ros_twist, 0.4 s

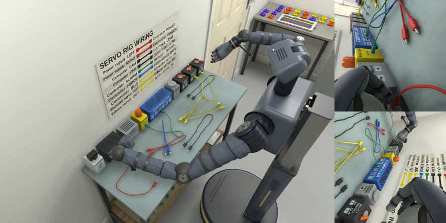R 497 -300 273, 66 -3 -75, 2 100 -2, 9, tips 15 30 124, 15 64 126, 6 43 74, -10 40 66, -21 38 59. L 643 407 43, 60 -3 -80, 7 100 2, 0, tips 18 -36 124, 16 -57 125, 7 -45 63, -10 -43 56, -22 -42 51. Base. Camera -2 913 1172, 39 -56 -73, -82 -57 0

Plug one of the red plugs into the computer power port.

right_twist: {linear: {x: 0.001, y: 0.001, z: 0.000}, angular: {x: 0.00, y: 0.00, z: 0.00}}
right_gripper: {position: 0.009}
right_thumb: {thumb_x: 0.000, thumb_y: 0.000, thumb_z: 0.000}
right_index: {index_x: 0.000, index_y: 0.000, index_z: 0.000}
right_middle: {middle_x: 0.000, middle_y: 0.000, middle_z: 0.000}
right_ring: {ring_x: 0.000, ring_y: 0.000, ring_z: 0.000}
right_little: {little_x: 0.000, little_y: 0.000, little_z: 0.000}
left_twist: {linear: {x: -0.011, y: 0.001, z: 0.001}, angular: {x: 0.00, y: 0.00, z: 0.05}}
left_gripper: {position: 0.000}
left_thumb: {thumb_x: -0.007, thumb_y: 0.012, thumb_z: 0.007}
left_index: {index_x: -0.004, index_y: -0.009, index_z: 0.007}
left_middle: {middle_x: 0.000, middle_y: 0.000, middle_z: 0.000}
left_ring: {ring_x: 0.000, ring_y: 0.000, ring_z: 0.000}
left_little: {little_x: 0.000, little_y: 0.000, little_z: 0.000}
cmd_vel: {linear: {x: 0.001, y: 0.000}, angular: {z: -0.002}}
